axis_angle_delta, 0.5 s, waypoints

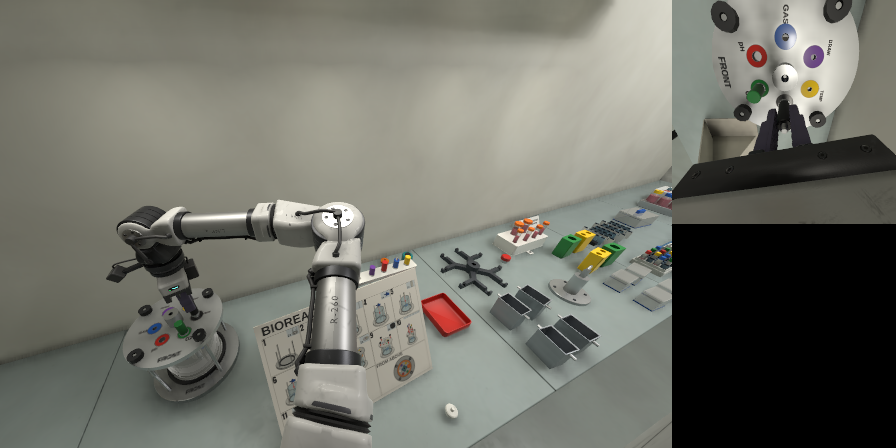R 701 189 235, -1 1 -100, 96 27 0, 17. Base. Camera 253 -30 700, 78 -28 -56, -34 -94 0

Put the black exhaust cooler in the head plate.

position: 0.0 0.0 -0.9; gripper: 0.0
base: 0.0 0.0 0.0
